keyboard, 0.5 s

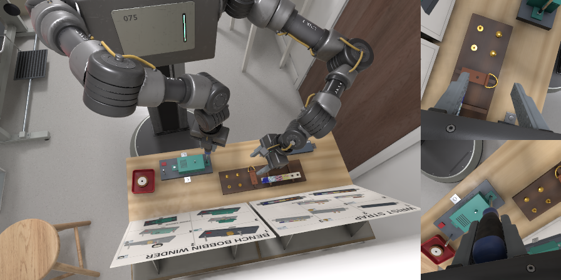R 36 832 382, 0 100 -1, 96 0 -27, 29. L 215 909 353, -41 91 -11, -26 1 97, 60. Base. Camera 1002, 5 90 44, 100 -5 0

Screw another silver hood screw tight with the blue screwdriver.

R> w2 e61 x27
